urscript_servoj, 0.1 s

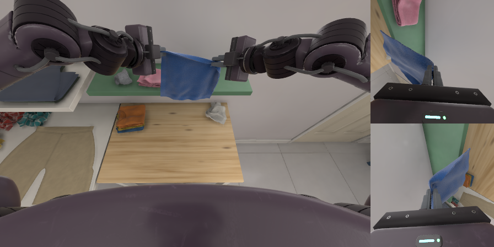R joints 99 68 -86 127 -41 -14 46, 546 -106 557, 69 52 -50, -62 9 -78, 5. L joints 91 55 -70 128 -60 -30 50, 547 75 591, 80 -39 -46, 50 0 87, 3. Torso joints 943. Base. Head 0 58. Camera 125 -1 839, 53 0 -85, 0 -100 0
servoj([1.7262, 1.1899, -1.5092, 2.2194, -0.7241, -0.2365, 0.7980]) # right
rq_move(243) # right
servoj([1.5929, 0.9643, -1.2136, 2.2313, -1.0498, -0.5259, 0.8686]) # left
rq_move(248) # left
set_torso([0.943])
set_base([0.000, 0.000, 0.0000])
set_head([-0.0014, 1.0130])

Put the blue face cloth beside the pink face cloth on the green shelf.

servoj([1.6694, 1.2155, -1.5171, 2.1912, -0.6565, -0.1335, 0.7935]) # right
rq_move(255) # right
servoj([1.5903, 0.9728, -1.2133, 2.2490, -1.0515, -0.5313, 0.8767]) # left
rq_move(254) # left
set_base([0.000, 0.000, 0.0003])
